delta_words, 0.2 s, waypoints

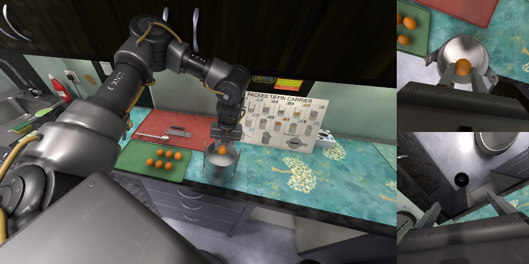R 605 335 -108, 0 100 0, -84 0 54, 110. L 100 462 385, -1 100 0, 99 1 -14, 37. Base. Head 33 44. Camera 663, 0 69 72, 100 0 0

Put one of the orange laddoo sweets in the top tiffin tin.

R right 0 L down 24 tipaway 0 close 4 B500500500
